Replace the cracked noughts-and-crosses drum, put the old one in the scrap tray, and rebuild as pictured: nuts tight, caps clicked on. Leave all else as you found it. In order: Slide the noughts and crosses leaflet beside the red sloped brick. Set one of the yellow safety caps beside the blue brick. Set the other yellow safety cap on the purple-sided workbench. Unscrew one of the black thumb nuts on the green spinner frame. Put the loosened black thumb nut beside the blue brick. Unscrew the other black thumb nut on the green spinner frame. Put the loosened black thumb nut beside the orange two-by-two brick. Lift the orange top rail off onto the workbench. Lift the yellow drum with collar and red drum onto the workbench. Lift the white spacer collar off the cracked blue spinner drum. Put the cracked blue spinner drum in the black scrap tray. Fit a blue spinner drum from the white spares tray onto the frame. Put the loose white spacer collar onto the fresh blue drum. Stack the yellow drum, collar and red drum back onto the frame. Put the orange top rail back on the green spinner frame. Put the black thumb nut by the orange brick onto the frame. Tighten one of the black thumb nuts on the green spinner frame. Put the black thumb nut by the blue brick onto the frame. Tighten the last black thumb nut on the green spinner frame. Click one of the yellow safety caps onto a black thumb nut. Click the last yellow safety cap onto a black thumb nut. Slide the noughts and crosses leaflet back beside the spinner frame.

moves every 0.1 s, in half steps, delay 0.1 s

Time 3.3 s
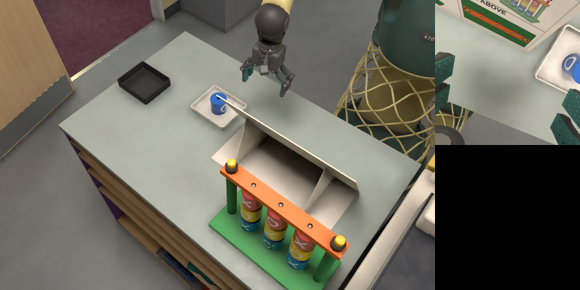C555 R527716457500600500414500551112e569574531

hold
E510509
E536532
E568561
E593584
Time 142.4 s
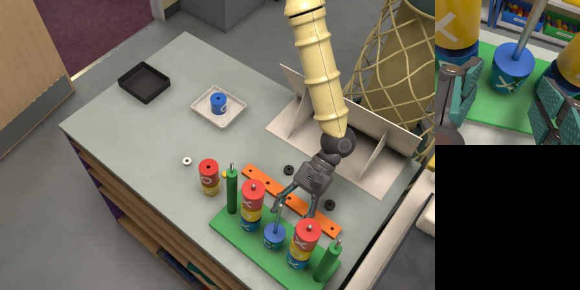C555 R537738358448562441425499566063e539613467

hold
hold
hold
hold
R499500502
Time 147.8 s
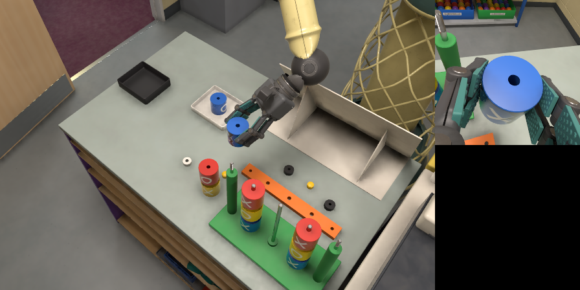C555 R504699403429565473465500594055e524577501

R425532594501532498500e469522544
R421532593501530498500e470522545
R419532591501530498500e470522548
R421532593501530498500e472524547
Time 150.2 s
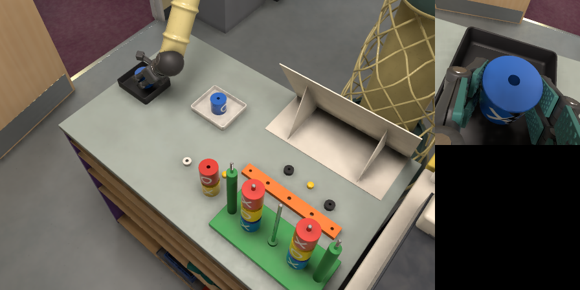C555 R424750500448572546566499575055e503618537

hold
hold
hold
R500500500
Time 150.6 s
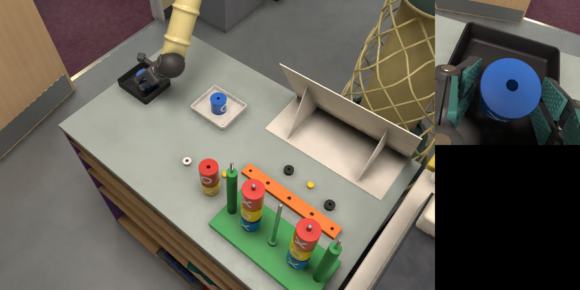C555 R425751500448572546566500575068e503619536

hold
hold
hold
hold
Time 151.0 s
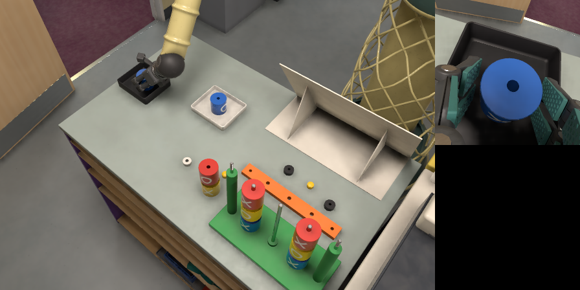C555 R424751500448572546566500575068e503619536

R503498500
hold
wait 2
R501482498
R501464498
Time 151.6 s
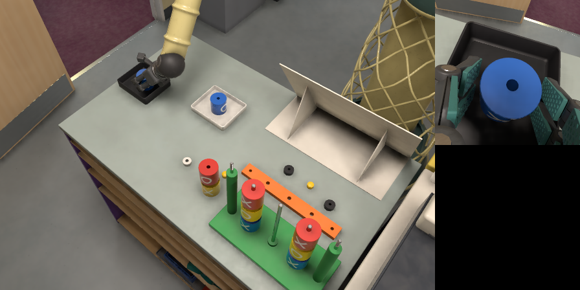C555 R425751500448572546566500575068e503619536

R504448498500498500500
R507440498500492497504
R518444494496472492500
R532456490492448488500
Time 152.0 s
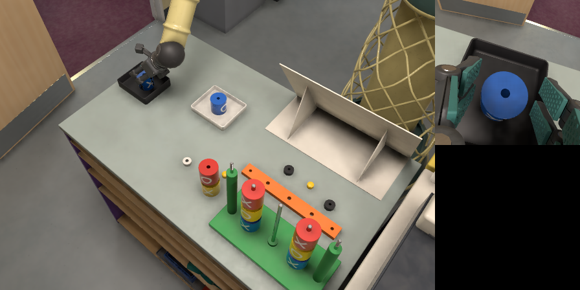C555 R425740499446573542561499579071e502612541

R544470487491428482500e499456624
R552480484494414479500e503474635
R557488482498410477500e508484626
R558494480499410479500
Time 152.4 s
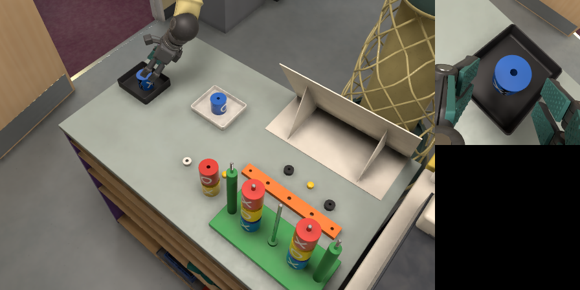C555 R435735496443582507510499599072e503602566

R558496480501410486500
R558500483501408493500
R558500480500408497500e511472527
R558502480497408503500e509454486
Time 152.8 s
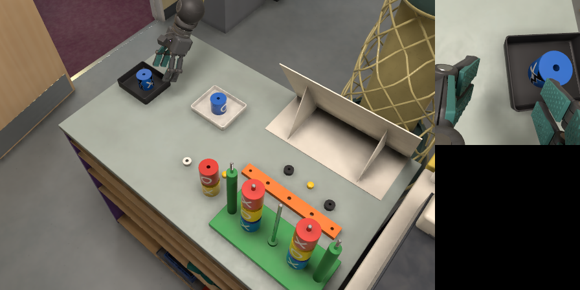C555 R448734491459587473445500584072e505599583

R557504482492410506500
R557504482488410505500
R559506482483410504500
R561506483481408505500e496494427
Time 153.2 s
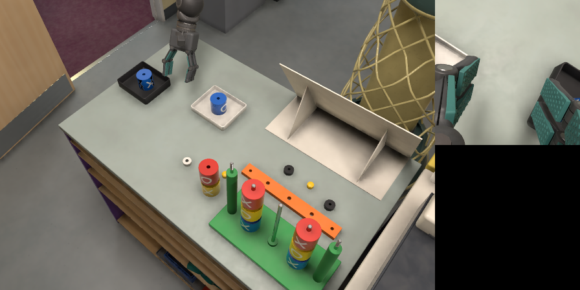C555 R459735487482583447405500532072e507588575

R561508486477408499500
R558508486475408495500
R556512489476412491500e483562442
R550514492477418486500e485568436
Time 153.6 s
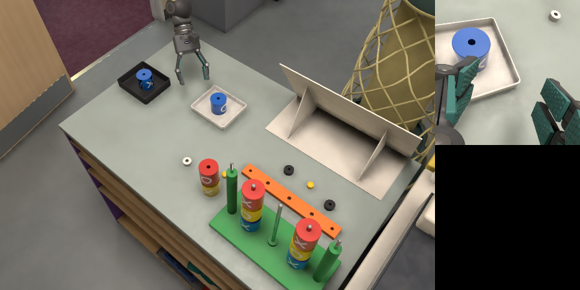C555 R472737484524572435406499465072e505590563

R536512494483436486500
R523510498489460491500
R513502500494480495500
R507498501
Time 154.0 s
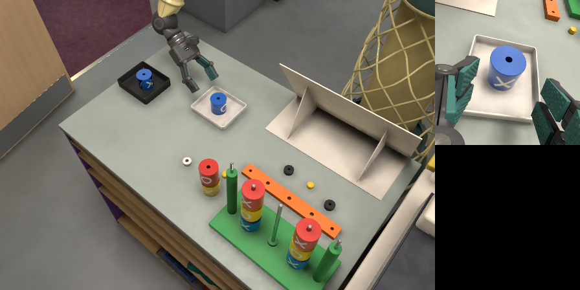C555 R478739483554562443428500431072e503602552

hold
hold
hold
hold
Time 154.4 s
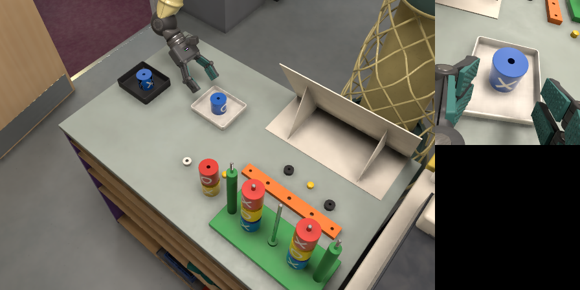C555 R479739483555561443428500430072e503602551

R505498497
R504498495
R503498497
hold
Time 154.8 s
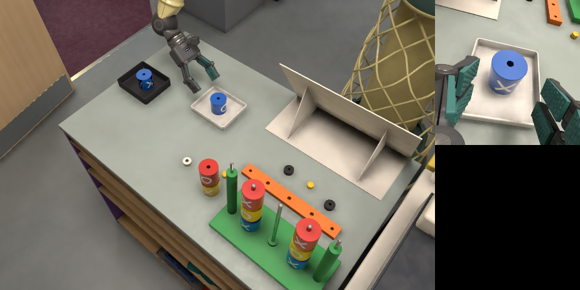C555 R479738482555561443428500430072e503602551

hold
hold
R504512495
R512524489
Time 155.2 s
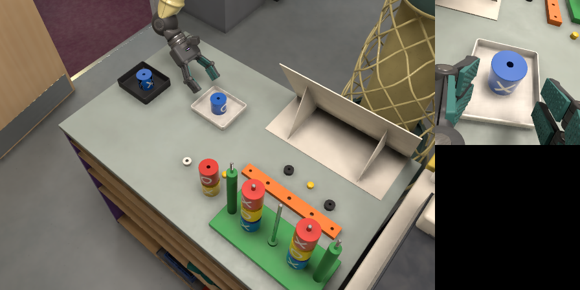C555 R479739482555561443428500430072e503602551

R524536478
R534540468
R538538467e500524469
R534532468
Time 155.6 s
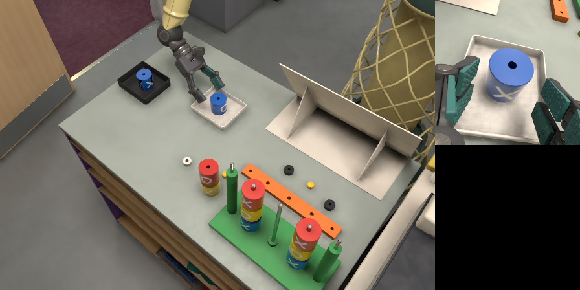C555 R484747477555561443428500430072e502608547

R526526475
R521520484
R512510492
hold
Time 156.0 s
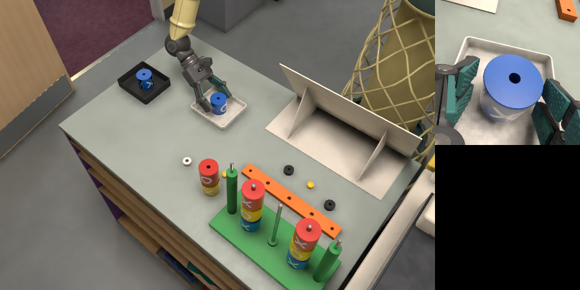C555 R489752472555562444428500430072e502612543

hold
R500498500500500500460
R501496498500500500460
R501496498500500500460
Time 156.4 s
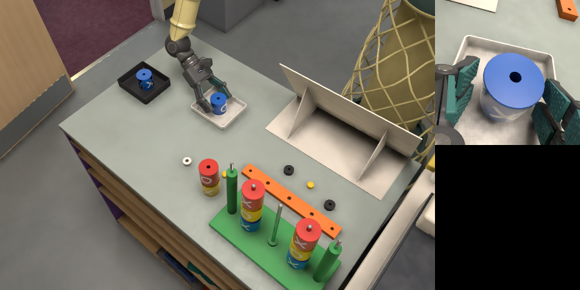C555 R489753472555561443428500430069e502612542

R503498500500500500460
R503500500500500500490
R502500501500500500490
R500498500502500501490
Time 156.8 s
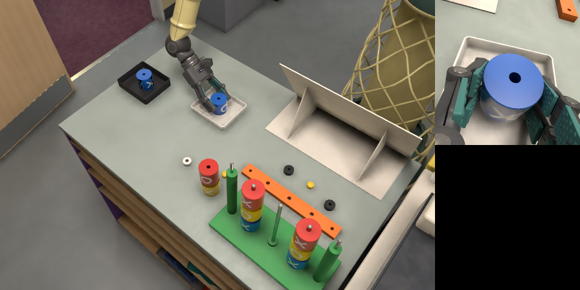C555 R489752472555561443428500430054e502612542

hold
hold
hold
hold
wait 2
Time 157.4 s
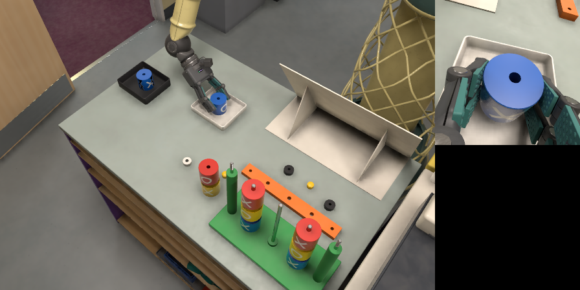C555 R489752472555562444428500430054e502612542

hold
R500500503
hold
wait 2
R503484497
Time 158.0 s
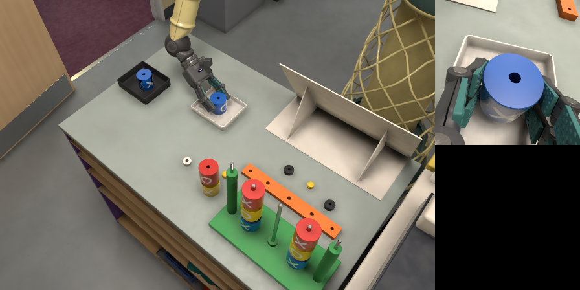C555 R489752472555562444428500430054e502612542

R504466495
R505450494499502502500
R506440489502504501500e507446514
R515432466505516504500e512430505
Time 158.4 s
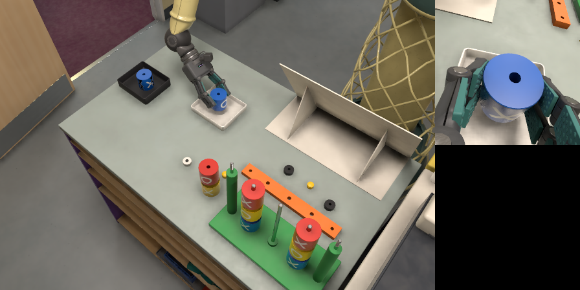C555 R489745471553562443427499431054e503606545

R525426438508526506500e518416500
R532426420511534509500e522414495
R537428411514540509500e526416488
R540430408515544507500e528422479
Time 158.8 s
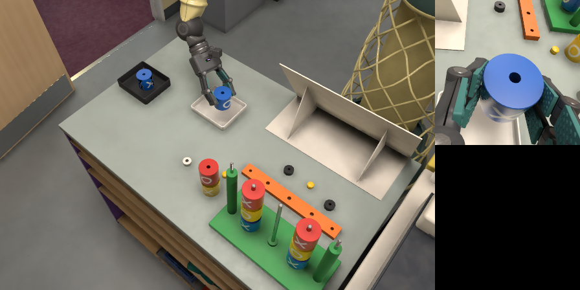C555 R494730457538568437414500448054e506589545

R541434407515544507500e530428473
R539434405515544507500e533434463
R538436407515544504500
R540436408514544502500
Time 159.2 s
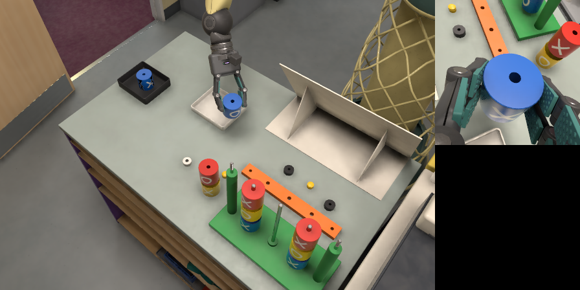C555 R502716437513577437402500479054e513574539

R541438407514542501500
R541438404513542500500
R540440401510542500500
R539444400504540501500e534482443
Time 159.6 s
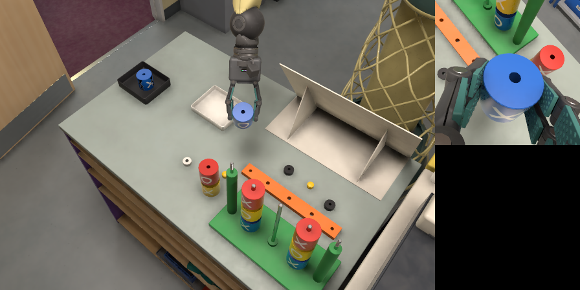C555 R510702417493583445401500512054e523561524

R537446398499538502500e513506462
R534452399492538504500e498526467
R533456395485536506500e495536462
R533462387480534509500e491552454
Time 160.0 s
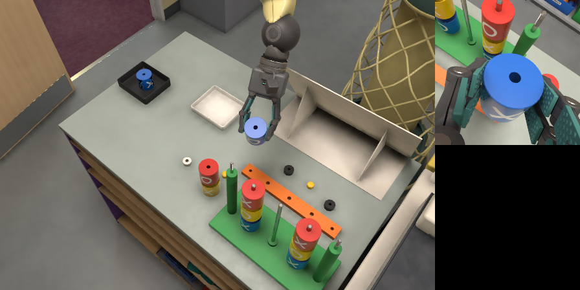C555 R517692394476582448409499540054e529559511

R533468385474530512500e497558441
R532480386472526515500e511560424
R532492386473522517500e527558411
R530508392481516513500e537558406
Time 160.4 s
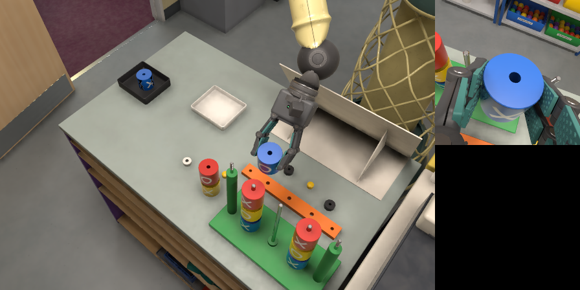C555 R524686370456569442420499560054e530570497

R528518404487512510500
R522520430
R513516459
R503508484499498502500
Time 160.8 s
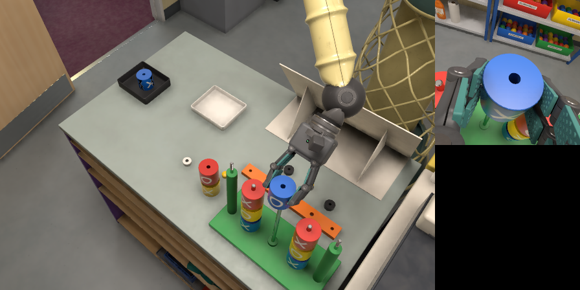C555 R528689351448562441425499566054e538580479

hold
hold
hold
hold
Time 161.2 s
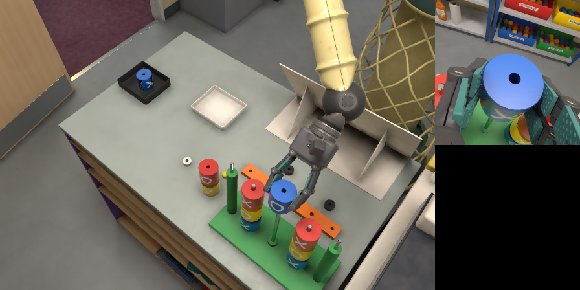C555 R528690350448561441424499566054e539581477

hold
hold
R499502502
hold
hold
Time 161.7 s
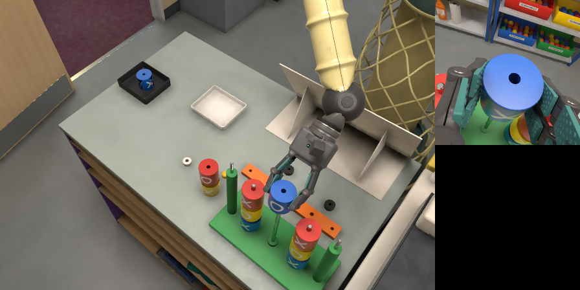C555 R528690350448562441424499565054e539581477

hold
R503502500
R504508498
R503512497
R501514498
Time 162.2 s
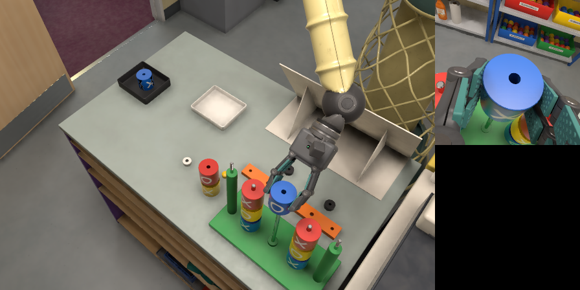C555 R529691350448562441424499565054e539582477

R502510501
R500508500
hold
R500500500
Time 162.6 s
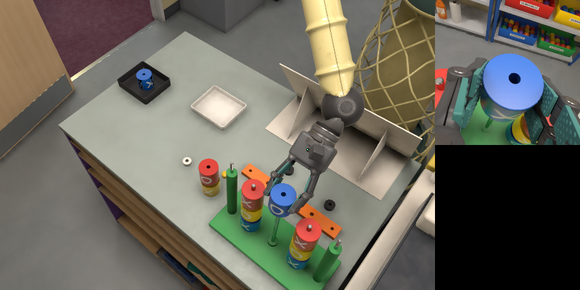C555 R529694350448562441424499565054e539584476

hold
hold
R500508500
R500522500
R501540498e495534491
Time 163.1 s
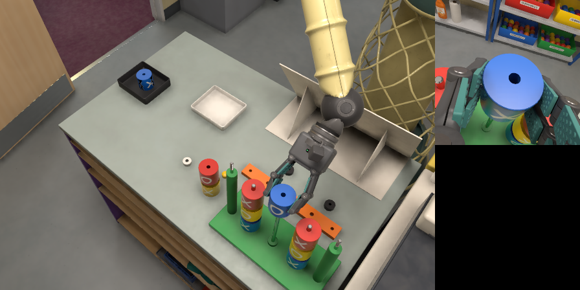C555 R529695350448562441424499565054e539584476

R501556498
R500566500
R500568500
R500568500
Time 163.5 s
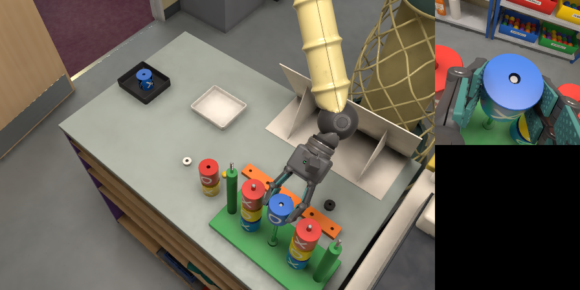C555 R529707350448562441424499566054e539592473

R500570500e497556485
R500570500e497556487
R500570500e500556487
R500570500e503554487
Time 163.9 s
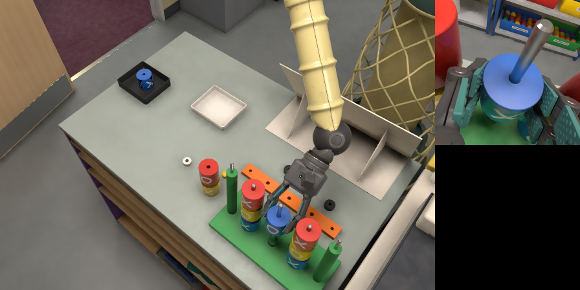C555 R529723350448562441424499565054e539604469

R500568500e504556485
R500568500e507554485
R500564500e505552491
R500550500
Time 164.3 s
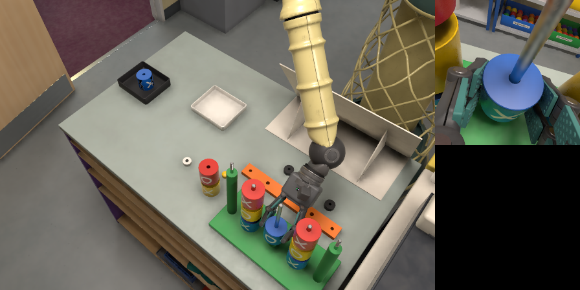C555 R529737350448562441424499565054e540615466

R500538500
R500522500
R500516500500500500510
R500508500500500500509
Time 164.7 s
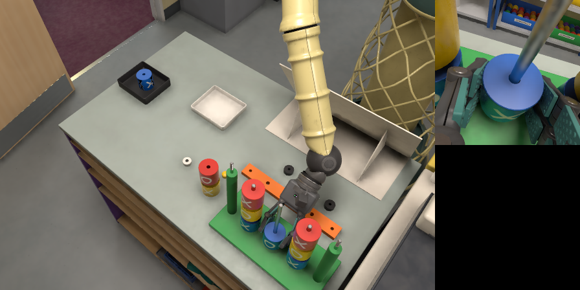C555 R529745350448562441424499565054e541623465

hold
hold
hold
hold
R509492508
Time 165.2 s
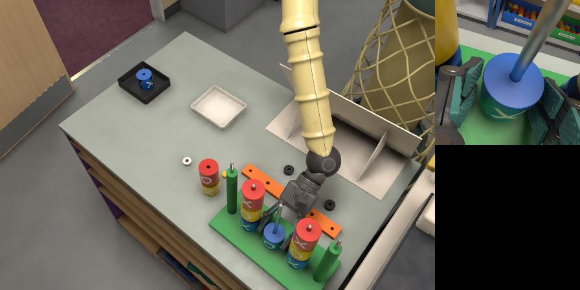C555 R529746350448562441424499565063e541623465

R519484521
R529472534
R531464544500500500481
R521450556e469452534
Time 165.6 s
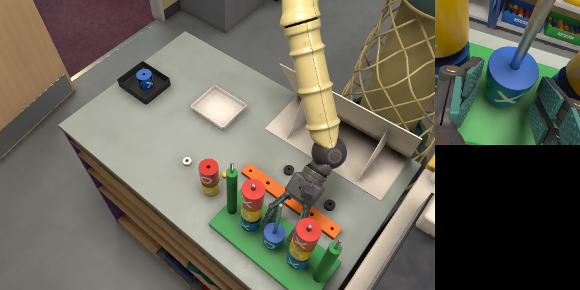C555 R533742355448561440424500565063e539619466

R503434565
R488422574
R477420577501502498500
R461426582504502498500e452430583
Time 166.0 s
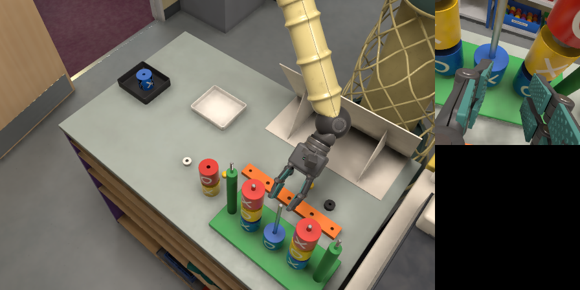C555 R533727370448561440424500565044e532606476

R445442585
R427462588
R417474584501500498500
R413486583503500497500e452484598
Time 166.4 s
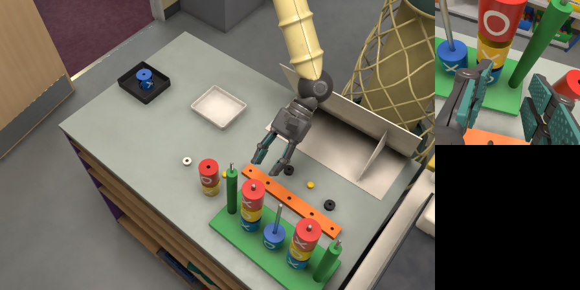C555 R521716388449563442425499566044e522593495

R411496579e455494598
R406510576e460506589
R404524569503500500500e465516580
R405542559
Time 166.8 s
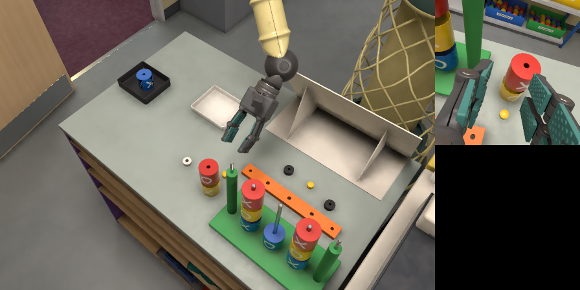C555 R502716406450564442424500565044e512591516

R407556550501500498500
R413566539501500498500
R416576532e482560522
R425580521503500500500e485568511
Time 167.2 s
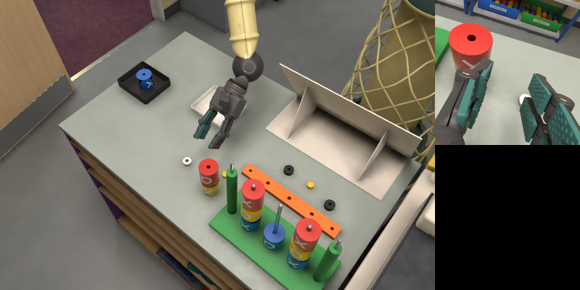C555 R482729416451566443424500565044e507599527

R435578516e490564502
R455556507
R475534502500500500500
R492514501
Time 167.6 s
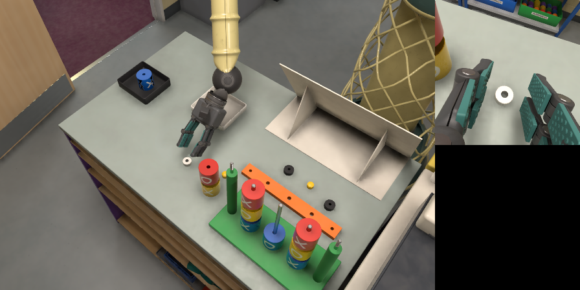C555 R469744419451567444424499565044e505612528

hold
hold
hold
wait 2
R503498497
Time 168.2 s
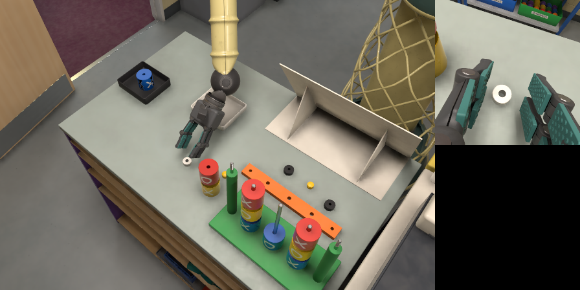C555 R469745419451567444424499565044e505614528

R503496497
R503498497
hold
hold
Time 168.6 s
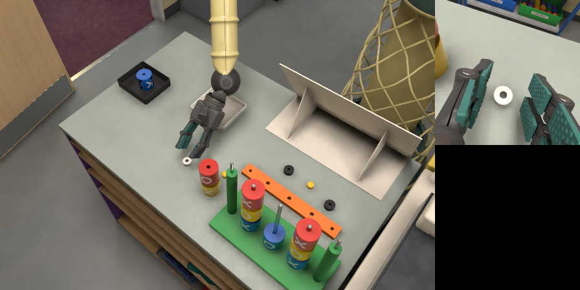C555 R469745419451567444424499565044e505614527

hold
R498506499
R494516495
R489526488
R486534483
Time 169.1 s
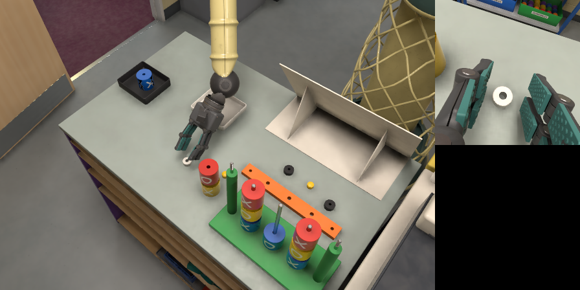C555 R468747418451567444424499565044e505616526

R487530484
R492522491
R498508496
hold
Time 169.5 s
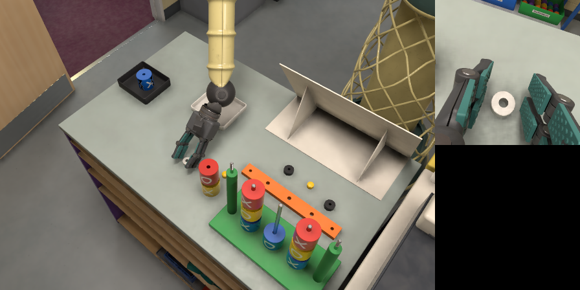C555 R465754415451567444424499565044e506621522

hold
R500498500500500500460
R500498500500500500460
R503498500500500500462
